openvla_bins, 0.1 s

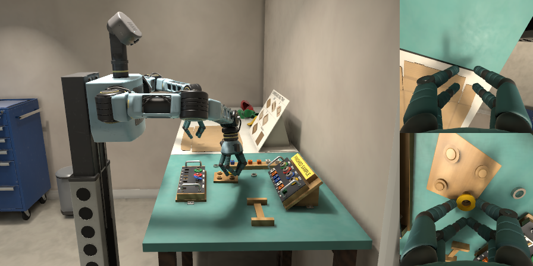R 139 161 1383, 10 99 10, 91 -13 39, 27, tips 18 -22 130, 19 22 131, -19 7 126, -19 -6 126. L -28 9 1707, 3 97 26, -96 10 -26, 24, tips 19 20 131, 19 -20 131, -19 -20 131, -19 19 131. Base. Camera 561, -3 -97 -26

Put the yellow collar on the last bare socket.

125 119 123 127 109 123 30 128 128 128 128 128 128 128 128 128 128 128 128 128 128 128 128 128 128 56 128 128 128 128 128 128 128 128 128 128 128 128 128 128 128
